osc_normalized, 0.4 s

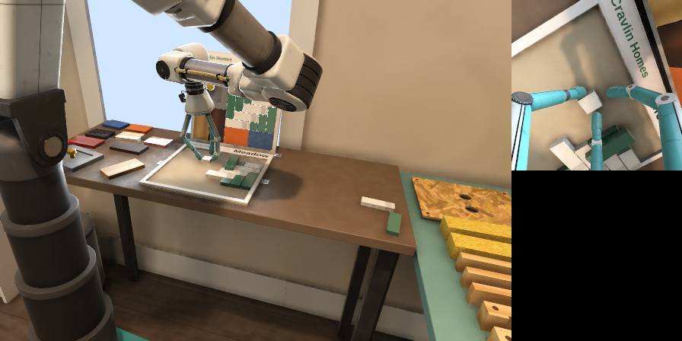R 504 -80 24, 11 -11 -99, 57 -81 15, 36, tips 0 -24 199, 20 12 199, -22 13 199. Base. Camera -345 -524 477, 84 28 -47, 34 -94 5

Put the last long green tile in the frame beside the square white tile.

[0.025, -0.053, 0.023, -0.232, -0.011, 0.001, 0.57, 0.000, -0.006, 0.000, 0.009, 0.004, 0.001, 0.000, 0.000, 0.000, 0.000, 0.000, 0.000]
